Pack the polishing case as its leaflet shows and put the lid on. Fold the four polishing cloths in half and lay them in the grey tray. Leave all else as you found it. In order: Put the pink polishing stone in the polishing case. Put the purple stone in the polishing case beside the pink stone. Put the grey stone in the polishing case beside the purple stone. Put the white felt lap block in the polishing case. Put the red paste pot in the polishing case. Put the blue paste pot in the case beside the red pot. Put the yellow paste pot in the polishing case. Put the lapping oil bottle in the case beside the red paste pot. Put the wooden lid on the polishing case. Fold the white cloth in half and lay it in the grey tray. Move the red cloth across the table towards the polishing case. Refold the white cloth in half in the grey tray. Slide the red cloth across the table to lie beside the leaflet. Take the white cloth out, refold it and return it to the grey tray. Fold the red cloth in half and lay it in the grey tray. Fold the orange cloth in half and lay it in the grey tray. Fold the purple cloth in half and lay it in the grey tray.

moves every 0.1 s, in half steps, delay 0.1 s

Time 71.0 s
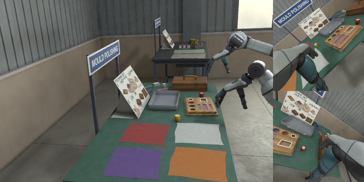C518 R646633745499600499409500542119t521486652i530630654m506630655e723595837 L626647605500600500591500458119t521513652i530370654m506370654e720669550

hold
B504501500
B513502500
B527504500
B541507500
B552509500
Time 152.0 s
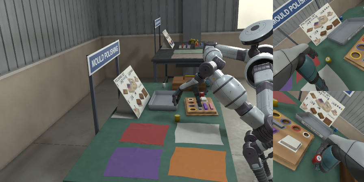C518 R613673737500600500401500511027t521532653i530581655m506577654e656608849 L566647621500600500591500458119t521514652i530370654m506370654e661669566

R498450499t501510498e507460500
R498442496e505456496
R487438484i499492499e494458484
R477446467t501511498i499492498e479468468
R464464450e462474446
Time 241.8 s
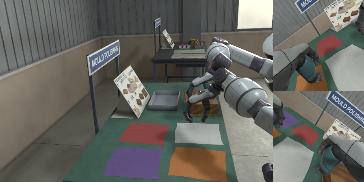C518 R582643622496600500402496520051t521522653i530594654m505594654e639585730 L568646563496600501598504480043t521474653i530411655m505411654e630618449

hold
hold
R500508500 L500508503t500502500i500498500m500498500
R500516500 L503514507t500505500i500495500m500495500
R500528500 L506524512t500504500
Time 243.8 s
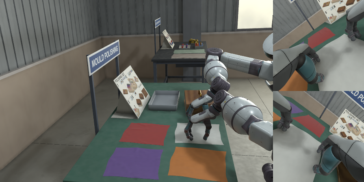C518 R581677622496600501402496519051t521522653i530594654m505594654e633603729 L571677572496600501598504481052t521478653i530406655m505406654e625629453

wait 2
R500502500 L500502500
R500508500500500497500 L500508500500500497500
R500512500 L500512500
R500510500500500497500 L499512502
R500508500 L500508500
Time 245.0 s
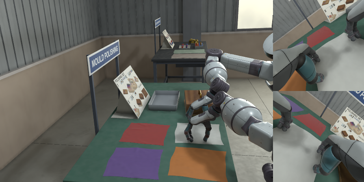C518 R582679622498600500402498519051t521523653i530594654m505594654e632605729 L572679572498600501598502481051t521478653i530406655m505406654e625630453

R500508500
R498508499
Rt501497500 Lt501501501
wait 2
R500506500500500500500t501497501 L500506500500500500500t501502500
R500506500500500497500 L500506500500500497500
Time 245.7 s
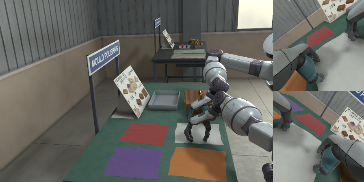C518 R581679622498600500402498519051t521522653i530594654m505594654e632605729 L572679572498600501598502481052t521478654i530406655m505406654e625630453

hold
L499506502498500499500
hold
R500508500
Rt502497500
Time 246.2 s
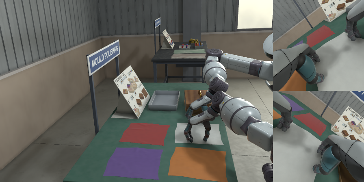C518 R581679622500600500402500519052t521522653i530594654m505594654e632605729 L571679572499600500598501481052t521478653i530406654m505406654e624630454

hold
Rt502497500 L500506500
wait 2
R502506501500500500500t502497501 Li500499500
R502506501500500497500
R500508500 L500508500
R501508498
Ri500500501m501501501 Lm501499501
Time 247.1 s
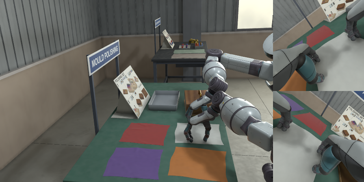C518 R581679622501600500402501519053t522521654i530594654m505594654e633605730 L571679572499600500598500481052t521478653i530406654m505406654e624630454

L500506500
Rt500498500
Lt501501501i500499501
Rt500499499
Rt499502500i500497500m500498500 Lt500499500i500502500m500501500
Rt499505500i500494500m500495500 Lt500495500i500505500m500505500
R500508500m500495500 Lt500494500i500507500
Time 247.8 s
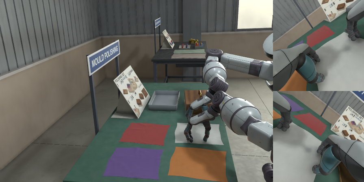C518 R581679622500600500402500519053t522520653i530594655m506594655e633605729 L571679572499600500598500481052t522478654i530405655m506406655e624630454

Rt500506500i500493500m500495500 Li500507500m500505500
Rt500505500i500492500m500495500 L500508500t500493499i500508499m500506499
Rt500505500i500492499m500495500 Lt500493499i500508499m500505500
Rt500505500i500490499m500495500 Li500507499m500505500
Rt500505500i500490499m500495500 L498506499t500493500i500505500m500504500
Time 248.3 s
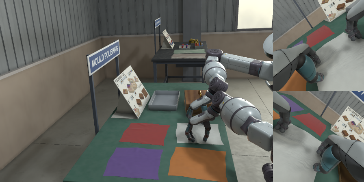C518 R581678622500600500402500520040t522528654i530591656m506586655e633605729 L572679572500600500598500481041t521476654i530414655m506415654e624630454

R503508500t500505500m500495500 Li500505500m499505500
Rt500505500i500491499m500495500 Lt500493500i500504500m499505500
Rt500505500i500496499m500495500 Lt500491499i500505500m500505500
Rt500506500i500498499m500495500 Lt500491499i500505500m500505500
Rt499506499m500494499 Lt500490499i500505500m500505500
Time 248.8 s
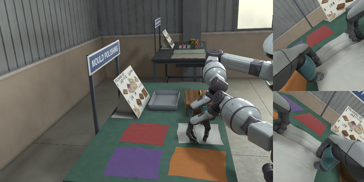C518 R581678622500600500402500519026t522535654i530586655m506578655e633605729 L572679572500600500598500481031t521473654i530422655m506421655e624630454

Rt499506500m500494500 Lt500492499i500506500m500505500
Rt500506499m500495500 Lt500493500i500506500m500505500
Rt500507499m500495500 L500508500t500495500m500505500
Rt500508499m500495500 Lt500495500i500501499m500505500
Rm500495500 Lt500494500i500501499m500505500
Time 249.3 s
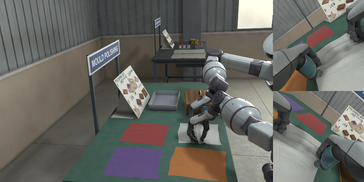C518 R582678622501600500402501519017t522540654i530584655m506570655e633605729 L571678572499600500598501481013t521461653i530427656m506429655e625630454

Rt500506500m500495500 Lt500494500m500506500
Rt500507499m500494499 Lt500494500m500506500
Rt500507499 Lt500494500m500505500
Rt500508499 Lt500493500
L497508500t500492499
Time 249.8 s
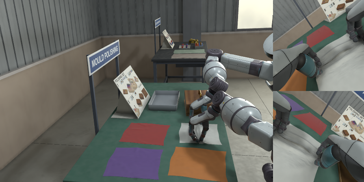C518 R582678622501600500402501519009t522544654i530584655m506562654e633605729 L572678572500600500598500481003t521456654i530427655m506438655e625630454

Rt500509499 Lt500490499
Rt500510498m500501500 L496508499t500490497i500503499m500502499
Rt501514496i500494499m500497499 L496506499t502481494i500509497m501505497
Rt502522492i500489497m500494497 Lt503475490i499514495m501508496
Rt502527489i500485496m500492496 L497506500t502476490i499513495m501509495
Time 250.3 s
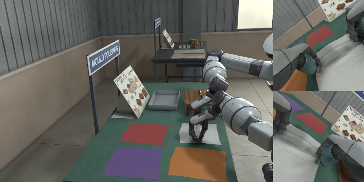C518 R582678622501600500402501519003t522549654i530583654m506562654e633605729 L572679572500600500598500481000t522449653i530431654m506439655e624630454

Rm501492496 L500508500
hold
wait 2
R498508499t500519492 Lm501508496
hold
hold
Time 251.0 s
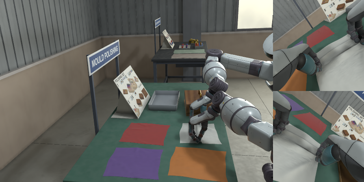C518 R582679622501600500402501519000t524557652i530576653m506560654e632605729 L571679572499600500598501481000t522447653i529434653m506439654e624630454

hold
hold
hold
R497506500
hold
L500508500
R498508499
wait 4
L500508500501500498500
hold
hold
R497506500
hold
hold
R498502499 L501502498
R498498499 L501498498
R500492500 L500492500
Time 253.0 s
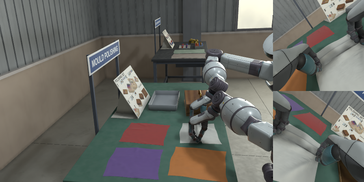C518 R581678622501600500402501519000t524557652i530576653m506560654e632605729 L572678572499600500598501481000t522447653i529434653m506439654e625630454

R500484500 L500484500
R500478500 L500478500
R500474500 L501476498
R500476500 L501476498500500497500
R499478502 L500478500
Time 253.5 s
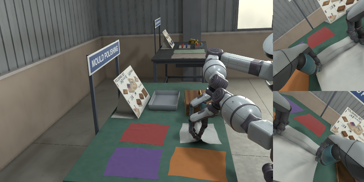C518 R581674622501600500402501519000t524557652i530576653m506560654e633604730 L572674572500600500598500481000t522447653i529434653m506439654e624629454

R499484502 L500482500
R500488500 L500488500
hold
R500498500502500501500
hold
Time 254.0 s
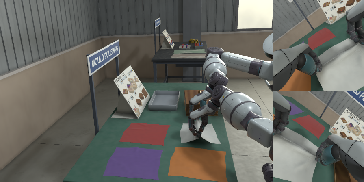C518 R581671622501600500402501519000t524557652i530576653m506560654e634602730 L572671572501600500598499481000t522447653i529434653m506439654e624628454

R500500500
hold
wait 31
R500492500e503488500 L500492500
R500484500 L500484500e498492503
R500474500 L500472500e498488499
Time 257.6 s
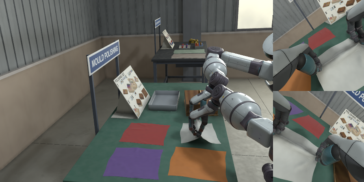C518 R581670622500600500402500519000t524557652i530576653m506560654e634601729 L572670572501600500598499481000t522447653i529434653m506439654e624628454

R500464500 L498462499e498480503
R502458501 L500456500
R497446500 L499446502
R496440502 L496440502
R494434505 L492434504
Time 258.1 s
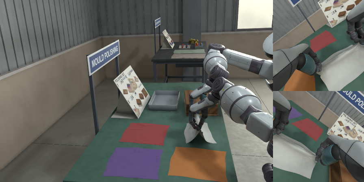C518 R581660622500600500402500519000t524557652i530576653m506560654e635595730 L572659572501600500598499481000t522447653i529434653m506439654e623624455

R486434512 L484434513
R476440520e519472508 L476438520e469474527
R463450528e521478512 L465450529e463476535
R456460535e520486514 L456460535e458482539
R452472540500502500500e517500517 L450474540e456490545
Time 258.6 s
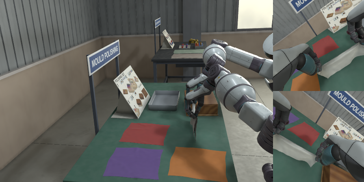C518 R576645627501600500402500519000t524557652i530576653m506560654e639589731 L566644576501600500598499481000t522447653i529434653m506439654e617618460

R449482542e516504516 L446482543e457492551
R446488543e513508516 L446488543e458494549
R445490544e512508514 L447490544e462494547
R446490545e511506512 L447492544
R447490544 L446490545
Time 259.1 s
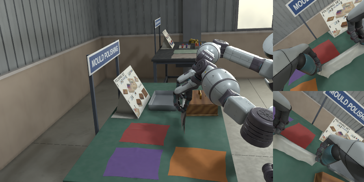C518 R563640637501600501402501520000t524557652i530576653m506560654e642589735 L553640587502600500598498481000t522447653i529434653m506439654e606616472

R446488543 L445488544
R447492544 L446490543
R450492540 L450492540500502503500
R455492537e504504505 L455492537
R464492531500502500500e503498502 L462494530
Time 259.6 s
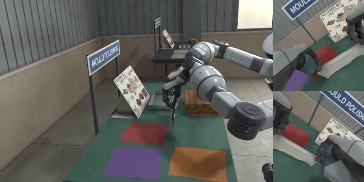C518 R550638648501600500402501520000t524557652i530576653m506560654e644592737 L540638598501600500598499480000t522447653i529434653m506439654e597615485

R470492525 L468492524
R477494518 L477496518
R484496513 L484496513
R493498507 L491500506500500500500
R496500502
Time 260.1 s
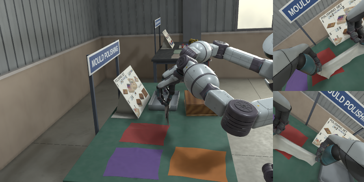C518 R543637653501600500402501521000t524557652i530576653m506560654e644592737 L533637603501600500598499480000t522447653i529434653m506439654e593615492

R500500500499500502500
hold
hold
hold
L500500500
